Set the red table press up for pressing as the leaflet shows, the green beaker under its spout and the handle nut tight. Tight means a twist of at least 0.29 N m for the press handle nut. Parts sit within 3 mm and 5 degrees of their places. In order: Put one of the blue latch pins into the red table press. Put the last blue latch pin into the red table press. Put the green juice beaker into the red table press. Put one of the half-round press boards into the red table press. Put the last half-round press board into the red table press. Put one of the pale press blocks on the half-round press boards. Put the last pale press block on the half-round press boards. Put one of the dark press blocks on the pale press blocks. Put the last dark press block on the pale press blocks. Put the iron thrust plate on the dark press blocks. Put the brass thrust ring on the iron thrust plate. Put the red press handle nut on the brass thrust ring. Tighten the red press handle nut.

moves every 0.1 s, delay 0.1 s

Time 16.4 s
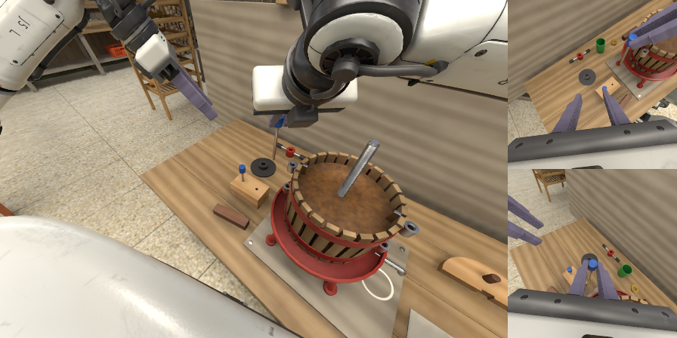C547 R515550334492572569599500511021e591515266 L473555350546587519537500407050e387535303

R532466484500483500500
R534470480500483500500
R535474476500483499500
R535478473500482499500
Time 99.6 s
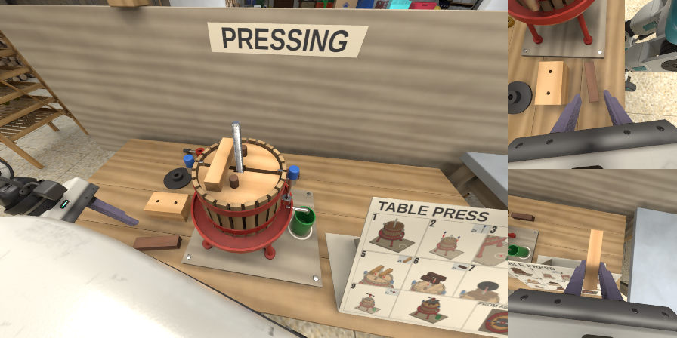C547 R630547289506593537599499487029e629519197 L418614294540591502505500400054e369529224

R447503509
R447504509500498500500e497488512
R447505509501498500500e496486513
R447505508
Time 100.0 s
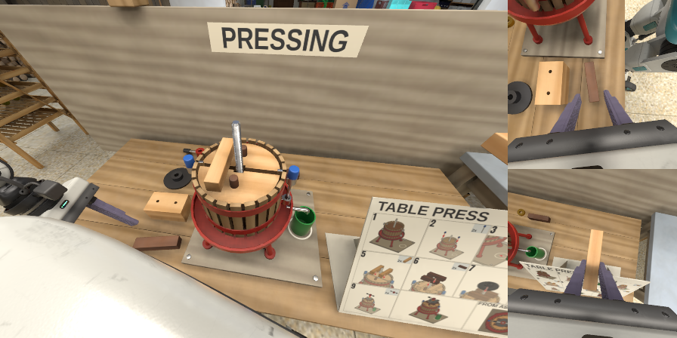C547 R607549293505593537599499490029e628516202 L418614294540591502505500400054e369529224

R447505508501499501500
R447504508
R447504507
R447504508e486480529
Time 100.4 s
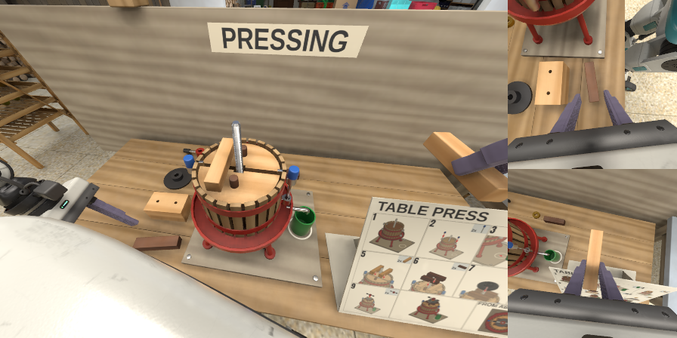C547 R583551296504592538600499491029e626509212 L418614294540591502505500400054e369529224

R447504508e483479530
R447504508501500500500e480480532
R447503508e476480533
R447503508501500501500e471480533
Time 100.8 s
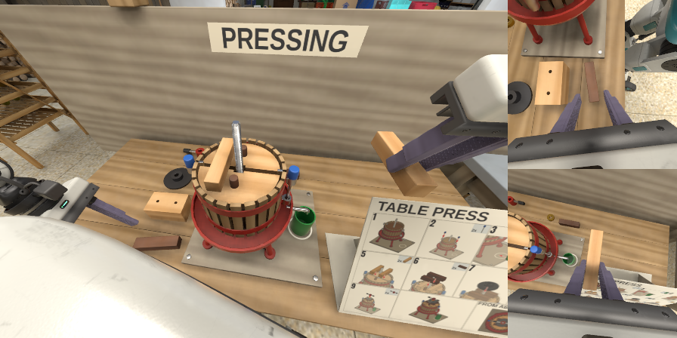C547 R560553299505592538600499491029e617500226 L418614294540591502505500400054e369529224

R447502508501500501500
R448502507501501500500
R447502508
R447502508501501501500
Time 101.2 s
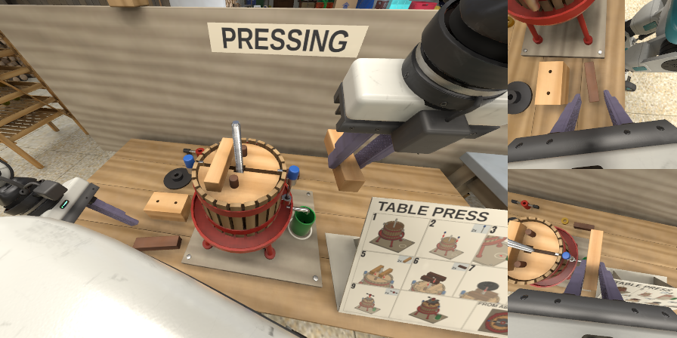C547 R536554303505592539599499489029e603492241 L418614294540592502505500400054e369529224

R448502508501502501500
R450502508
R451503507501501500500
R457504506501501501500
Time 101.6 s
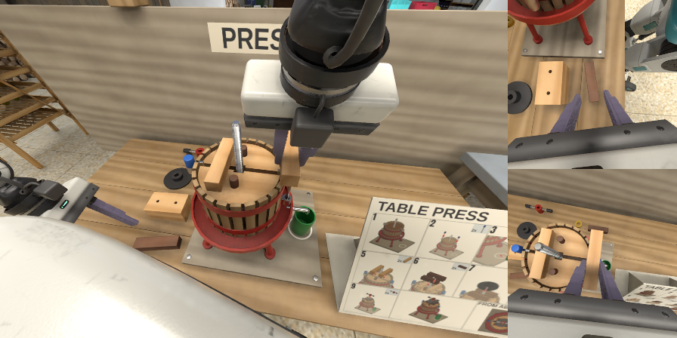C547 R514555306506592539599499487029e583487253 L418614294540591502505500400054e369529224

R467506505501501501500e469498509
R480505503
R492502501
hold
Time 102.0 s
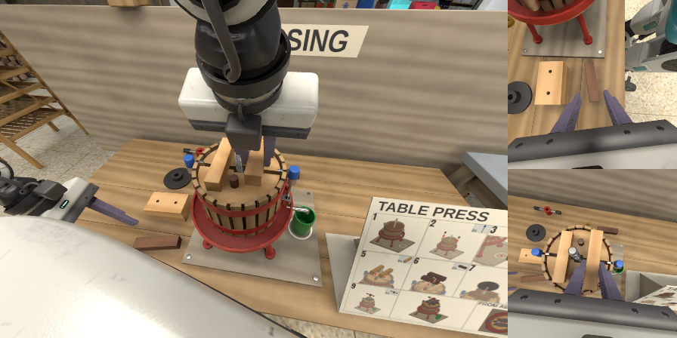C547 R501557308506591540599500486029e568486258 L418614294540591502505500400054e369529224

hold
hold
R500507500 L504512500
R501514500 L509524500
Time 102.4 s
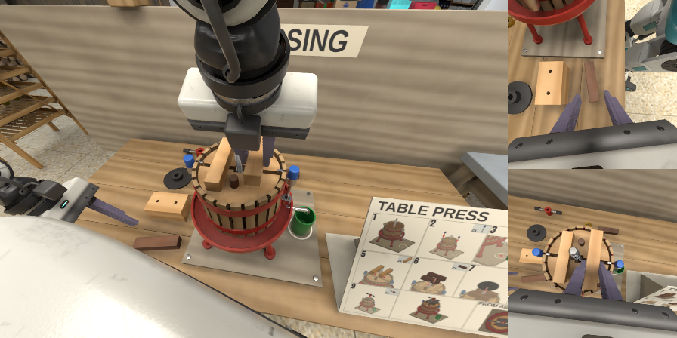C547 R501558308506591540599500486029e568486258 L418614294540591502505500400054e369529224

R500515500 L511529500
R500512499 L511527500
R500511499499500500500 L509522500e496506513
R500509500 L507517500
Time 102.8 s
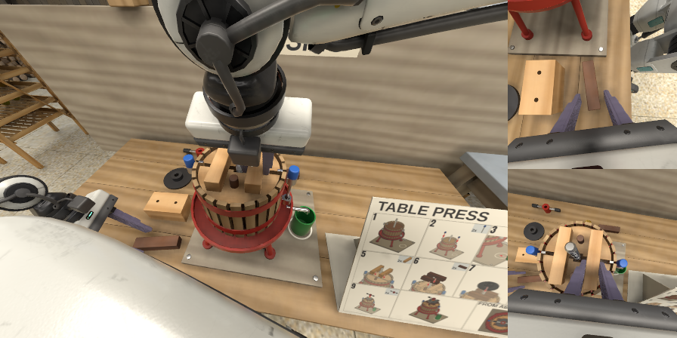C547 R501564308506591540599500486029e568488260 L423626294541591502505500400054e367530231

R500505500 L504509500
hold
L500500500
hold
R500500500500500500500
hold
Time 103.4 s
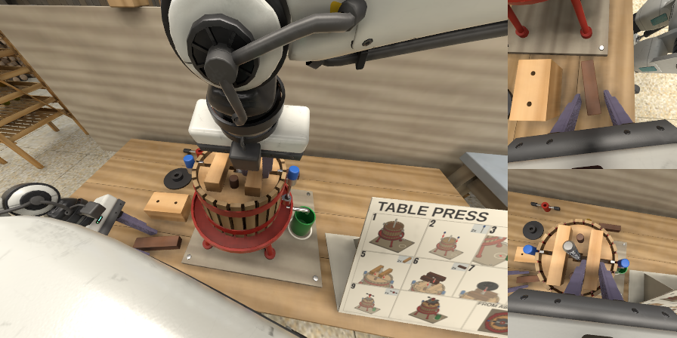C547 R501566308505592539599500486029e568489261 L424630294540591502505500400054e367532234

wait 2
R500500500500500500510 L500500500500500500460
R500500500500500500509 L500500500500500500460
L500500500500500500460
L500500500500500500460
L500500500500500500490
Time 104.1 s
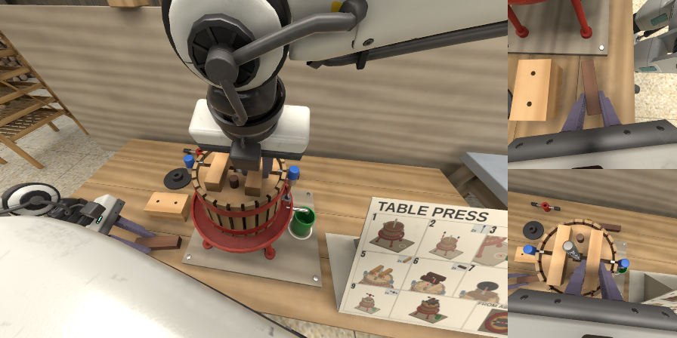C547 R501566308505592539599500486034e568489261 L424630294540591502505500400029e367532234

L500500500500500500490
R500499500 L500499500500500500490
R499491496 L501489501
R499480491500500499500 L503475503500502500500
R501473488 L507462506500506500500
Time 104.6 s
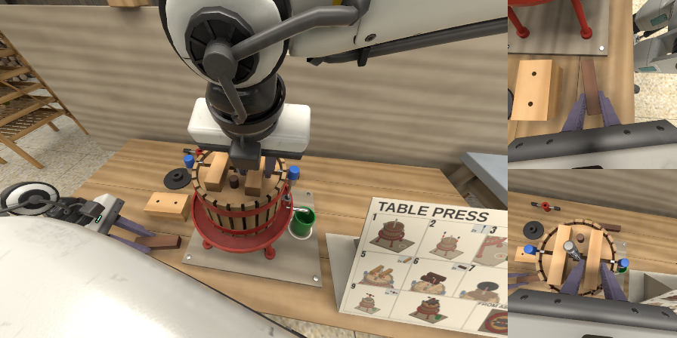C547 R501564307505592539599500486038e568488260 L424628294540591502505500400029e367531233

R504470489500499500500 L512455511500509499500e499503507
R518472494501497500500 L515451511500510499500e498505512
R535476499502495500500 L516449508500510500500e497505514
R545480497502494500500 L517448502500509500500e498505515
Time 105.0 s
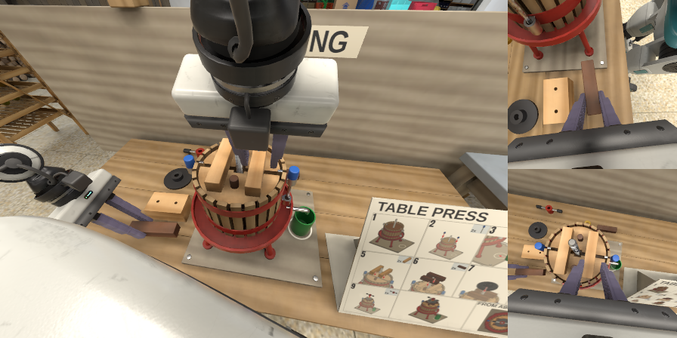C547 R504552303505591540599500488038e573484255 L429609298540591498493500400029e367531235

R547483493502494500500 L517448499500507499500e499505516
R547484488502496499500 L517449495500506499500e499505518
R547486483502497499500 L519450492499504499500
R546488480501497499500 L522452490499502499500
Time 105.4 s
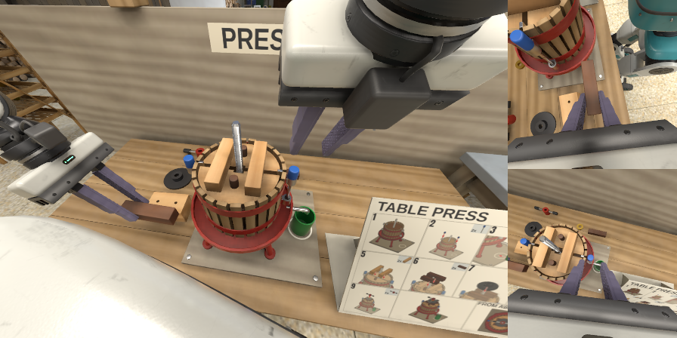C547 R525544300502590544600500496038e594486244 L435587298539592493482501402029e365534242

R546490479501497500500 L526454488
R545491477501498500500 L531457488500499499500
R545492476502499499500 L535460490
R545494476502499499500 L541466495499498499500
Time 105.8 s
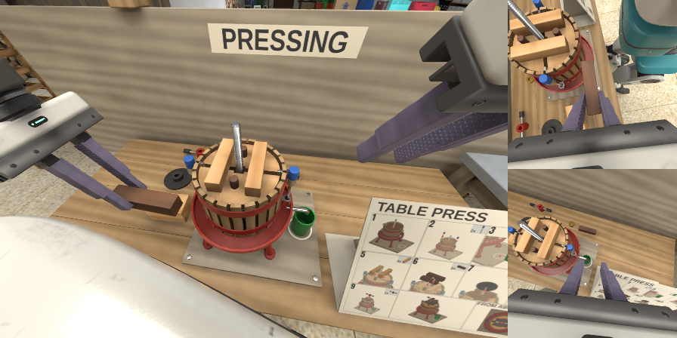C547 R545539291499588547600501501038e612493228 L446567293539592493481501402029e365534255

R544495477501498500500e525526455 L546472501499497499500
R538496480501498500500 L550479508499497499500
R530497484 L551485514e546499575
R517498492 L548492519500499499500e546495557
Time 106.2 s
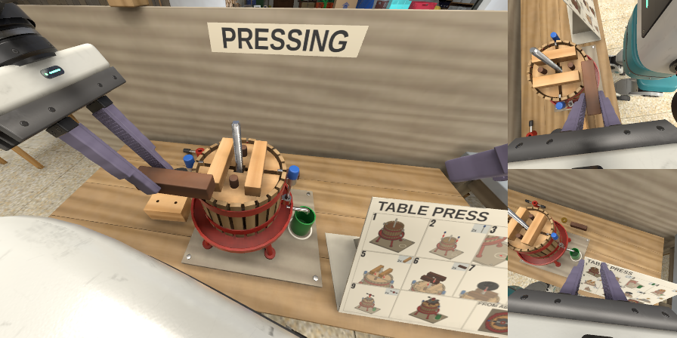C547 R563536281498587550600500504038e624504209 L465554293540592494485500401029e377534289

R506500497 L544497522e542495542
R500500500500500499500 L531502524
L517506524
R499500500500500500500 L507505516
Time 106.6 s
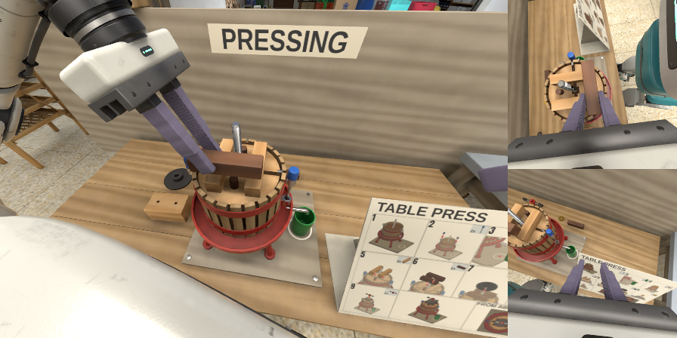C547 R568536279498587550600500504038e625507205 L484553302540592494485500401029e395533309

L502502506
L500500501500499500500
L500500500
hold
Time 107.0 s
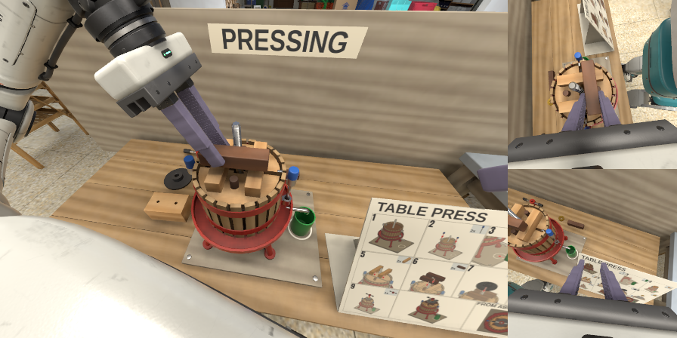C547 R568536279498587550600500504038e625507205 L486554306540591494486500401029e396534310

hold
L500504499501501500500
L500510499
L500512499500501500500
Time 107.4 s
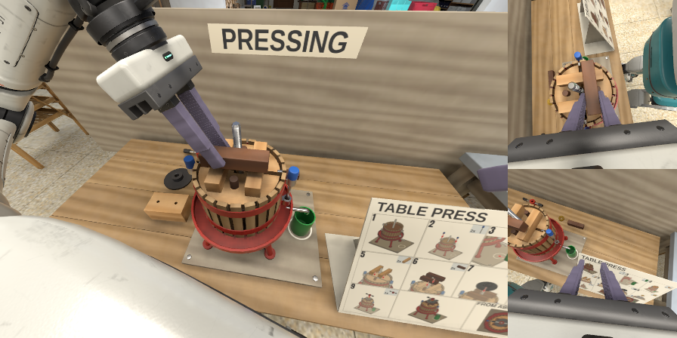C547 R568536279498587550600500504038e625507205 L486555306540591495485501401029e396534310

L499510500
L499506500
L500502500
hold
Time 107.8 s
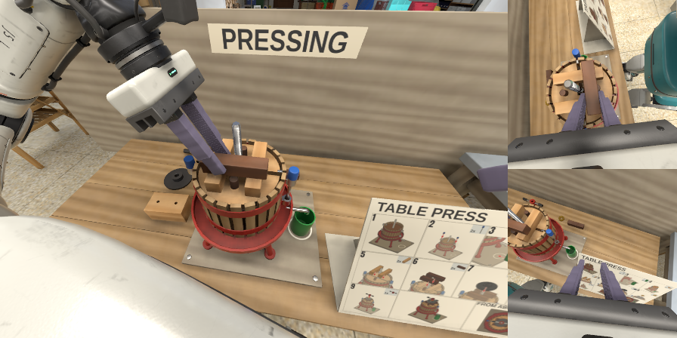C547 R568536279498587550600500504038e625507205 L486559306540591494485500401029e394536309

hold
L500501500500500500525
hold
hold
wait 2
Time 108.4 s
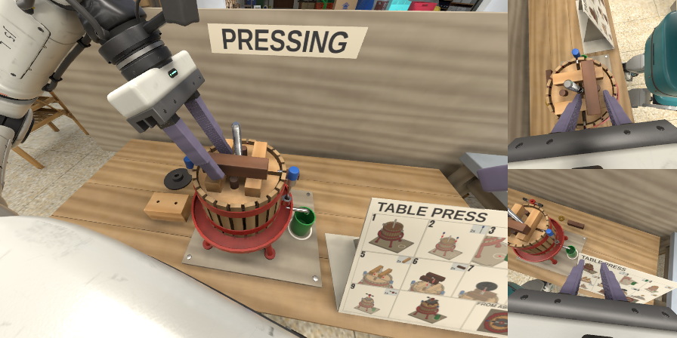C547 R568536279498587550600500504038e625507205 L486559306540591494485500401054e394536309

hold
L498495500
L494485501
L490476503
L489473508
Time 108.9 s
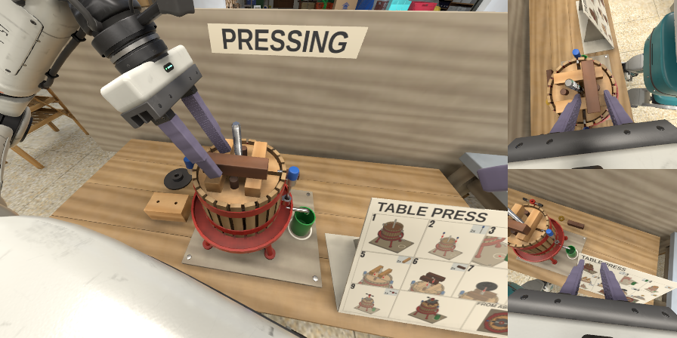C547 R568536279498587550600500504038e625507205 L484556306540591494485500401054e394535309

L493478518
L500491533500500499500
L507502544
L509508549500499499500
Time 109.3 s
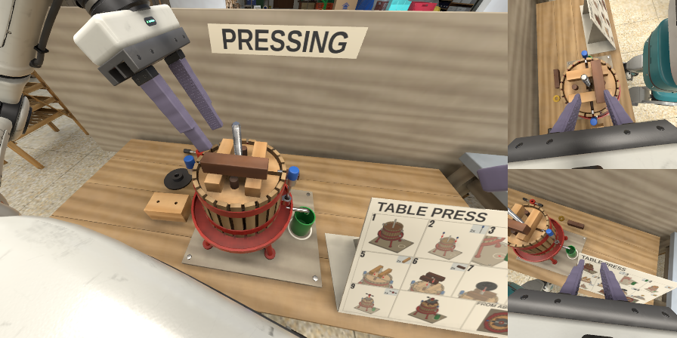C547 R568536279498587550600500504038e625507205 L482548315541591494485500401054e396533311

L510512549500499499500
L511516548500500499500
Re499500500 L512521546501500498500e512506507
L512526542
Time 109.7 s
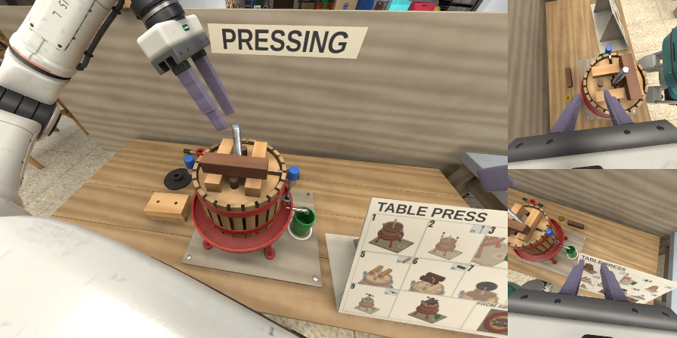C547 R568536279499587550600500504038e625507205 L486552336542590493485499401054e403536315

L513531537501499498500
L515537532
L517541526501500498500
L518544520501500498500
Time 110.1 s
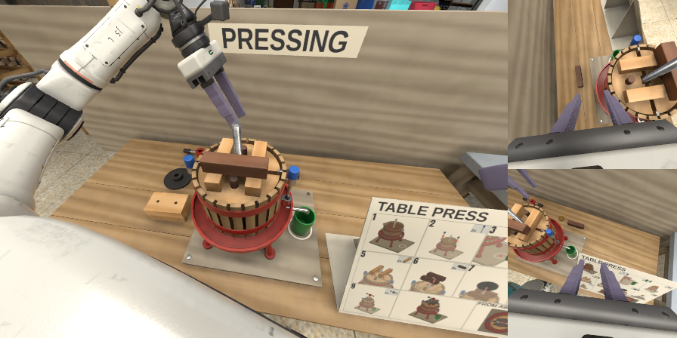C547 R568536279498587550600500504038e625507205 L491565352544589493485500401054e408540318

L519545516500499498500
L520545513500499498500
L521546510
L522545508501500498500
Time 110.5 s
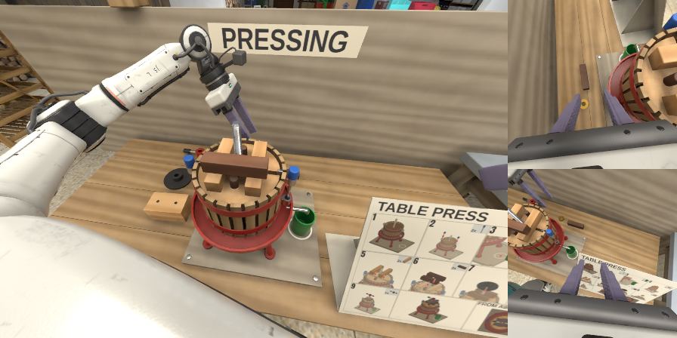C547 R568536279498587550600500504038e625507205 L500585360547588493485499401054e413549319

L523544508
L524544508500499499500
L522540506500498499500
L518532505
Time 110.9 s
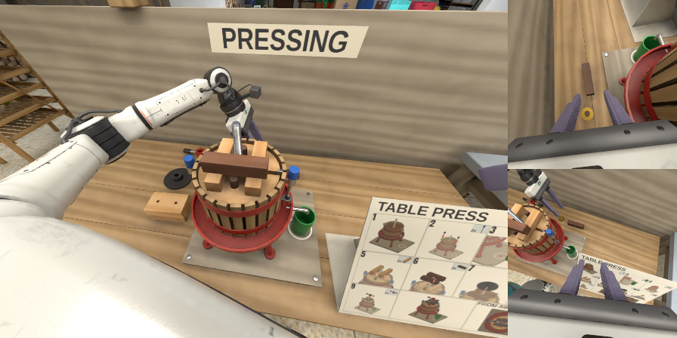C547 R568536279499587550600500504038e625507205 L510605363549587493485500401054e421557320

L512521503
L506510501
hold
hold
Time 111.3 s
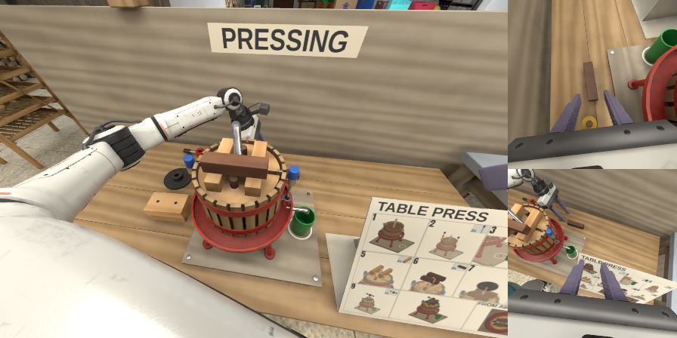C547 R568536279498587550600500504038e625507205 L516615365549587493487500401054e425561320

hold
hold
L506511500500500499500
L513523499500499499500
L515528498
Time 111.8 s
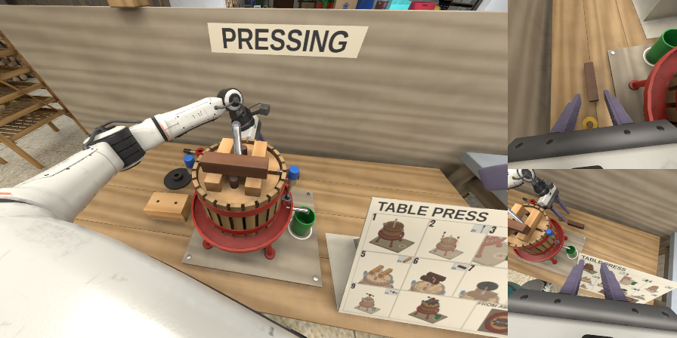C547 R568536279498587550600500504038e625507205 L517616365550587494487500401054e426562320

L514525499500499500500
L512521499
L510517499
L505509499
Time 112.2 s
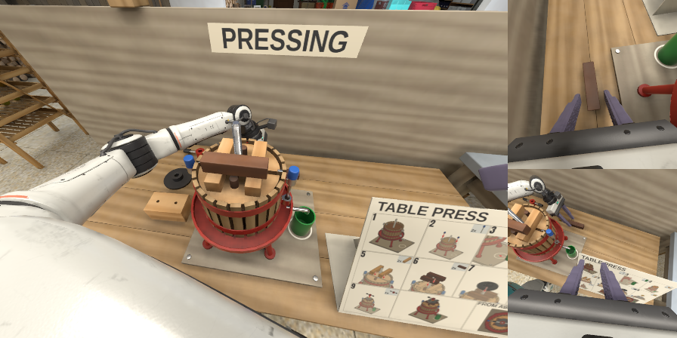C547 R568536279498587550600500504038e625507205 L523627364550586494488500401054e432566320

L502502500
hold
L500500500
L500500500500500500460
L500500500500500500460
L500500500500500500460
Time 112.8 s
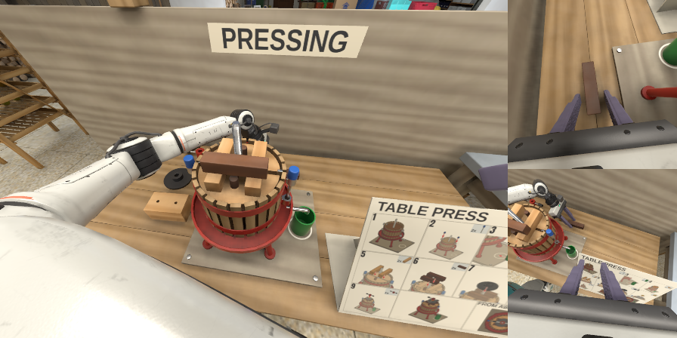C547 R568536279498587550600500504038e625507205 L524630364550586494488500401054e433567319

hold
L500500500500500500462
hold
L499497500
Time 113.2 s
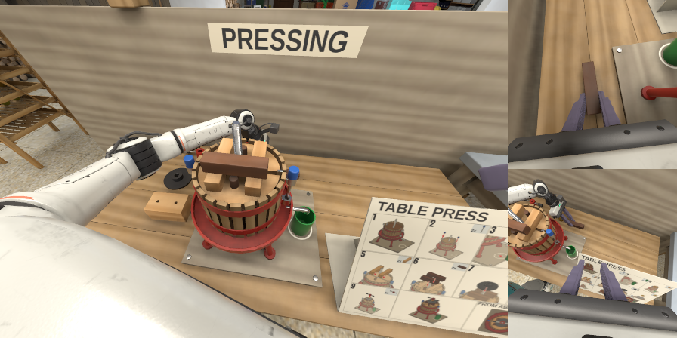C547 R568536279498587550600500504038e625507205 L524630364550586494488500401029e433567319

L499486500
L498471499
L494458496
L491452493
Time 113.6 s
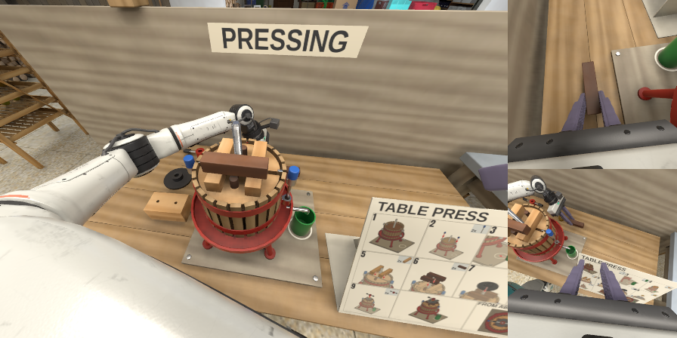C547 R568536279498587550600500504038e625507205 L524624364550587494488500401029e432565320

L488449492
L487448491
L487449490
L486450489
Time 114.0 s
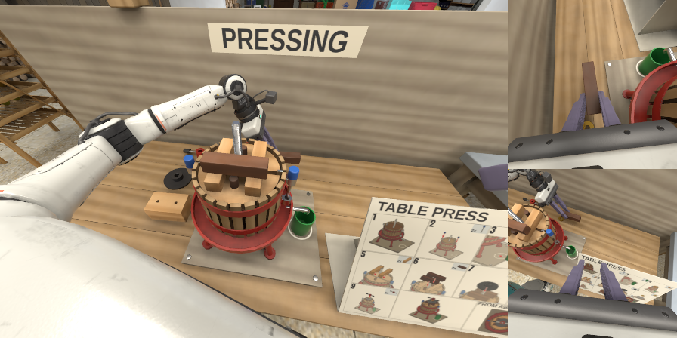C547 R568536279498587550600500504038e625507205 L519601360550587495488501401029e425556321

L484450489
L482451487
L480452485
L478454483
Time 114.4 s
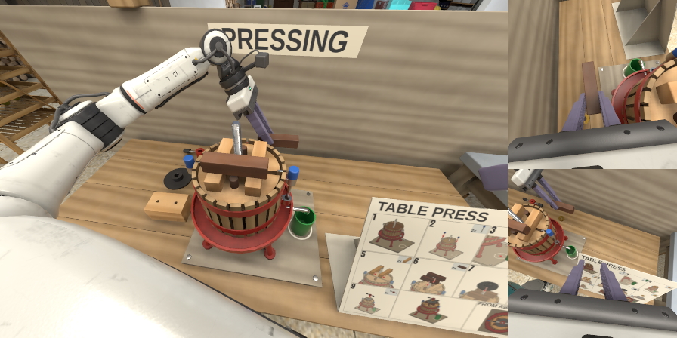C547 R568536279498587550600500504038e625507205 L512579355550586495488501401029e419548321

L476458480
L474462475
L472468469
L471474465499501500500
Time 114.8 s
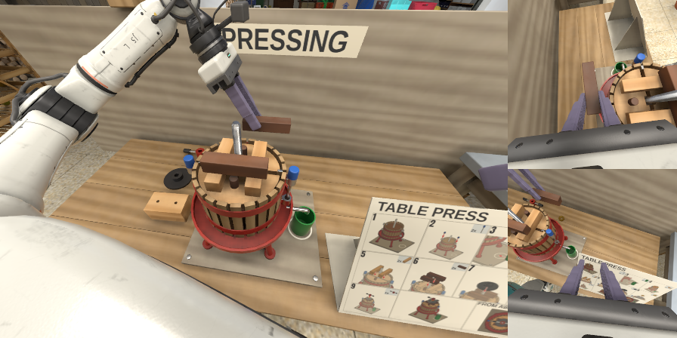C547 R568536279498587550600500504038e625507205 L501561346550586495488501401029e411541319

L474482461499502500500e472491485
L479489459
L486498464499502500500
L493505473
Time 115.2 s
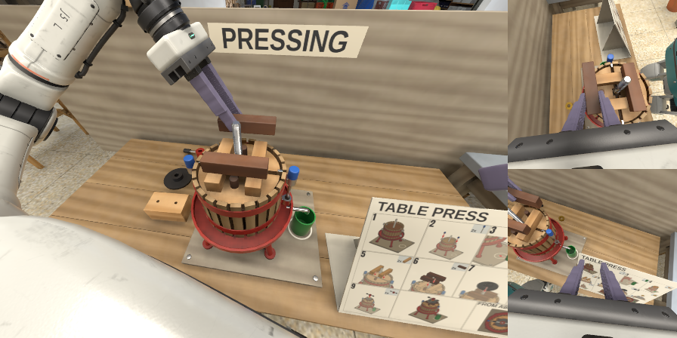C547 R568536279498587550600500504038e625507205 L490552329550586494487501401029e399537312

L498505486
hold
hold
hold
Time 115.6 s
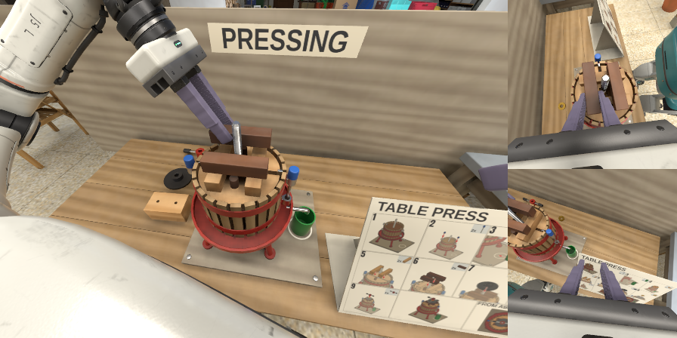C547 R568536279498587550600500504038e625507205 L488553322550586493486500401029e395538310

L500506500
L501512499
L501512500
L500510500
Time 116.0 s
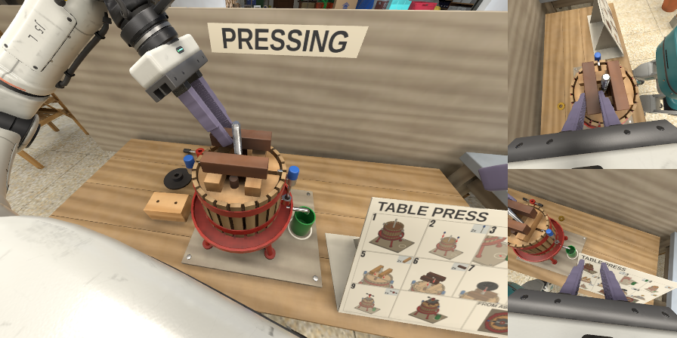C547 R568536279498587550600500504038e625507205 L488556322550586493486500401029e394539309

L500505500
hold
hold
L500501500500500500539
hold
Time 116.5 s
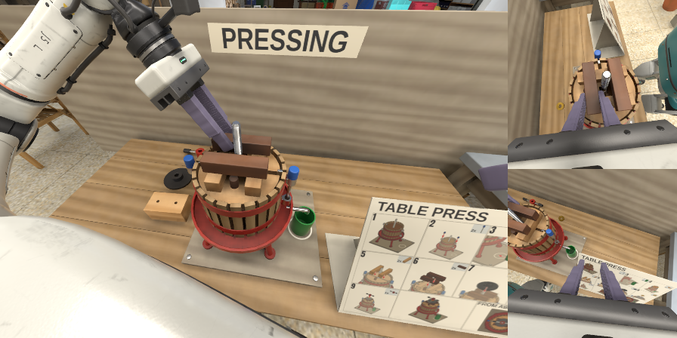C547 R568536279498587550600500504038e625507205 L488558322550586493486500401029e393540308

hold
hold
hold
hold
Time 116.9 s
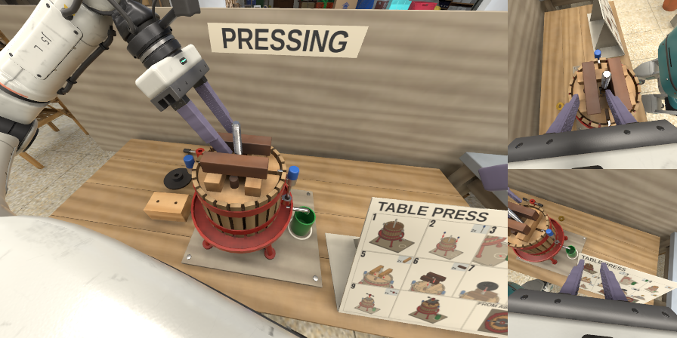C547 R568536279498587550600500504038e625507205 L488559322550586493486500401069e393540308

L496493501
L490482502
L484475503500498500500
L481473504500496500500
